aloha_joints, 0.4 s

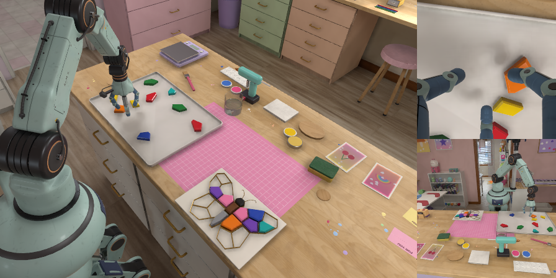R joints -41 41 97 -10 37 -18, 374 341 49, -1 -3 -100, 40 92 -3, 65, tips 0 -40 147, 35 20 147, -35 20 146. Torso joints 270. Base. Camera -37 -645 891, 47 52 -71, 75 -66 2
[-0.709, 0.720, 1.698, -0.180, 0.645, -0.306, 0.45, 0.000, -0.040, 0.147, 0.035, 0.020, 0.147, -0.035, 0.020, 0.146, 0.270, 0.000, 0.000, 0.000]

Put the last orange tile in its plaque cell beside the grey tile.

[-0.779, 0.790, 1.578, -0.158, 0.681, -0.348, 0.46, 0.000, -0.040, 0.147, 0.035, 0.020, 0.147, -0.035, 0.020, 0.146, 0.270, 0.000, 0.000, 0.000]
